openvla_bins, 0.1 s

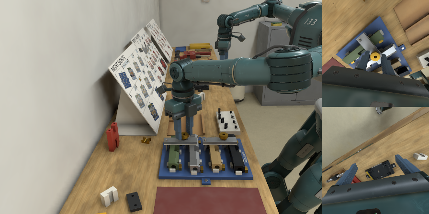R 317 -217 1397, 6 91 41, -35 40 -84, 110. L 74 84 884, 6 91 40, 82 -27 51, 34. Base. Camera 510, -6 -91 -41

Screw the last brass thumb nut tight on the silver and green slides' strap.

128 128 128 128 128 128 255 128 128 128 125 89 111 79 128 128 128
